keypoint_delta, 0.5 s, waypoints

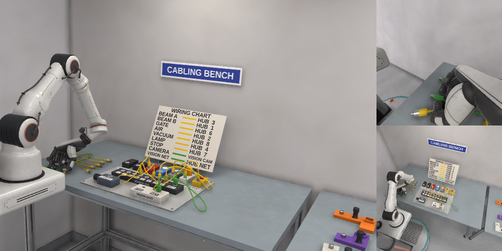R -610 667 1731, -16 86 -49, -96 -1 29, 12, tips 24 43 154, 25 91 156, 9 62 105, -14 57 94, -31 55 85. Base. Camera 671, 1 22 97, 100 -6 0

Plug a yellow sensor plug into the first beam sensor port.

R499509499496500502505501499t500500500i500500500m500500500r500499500l501499499
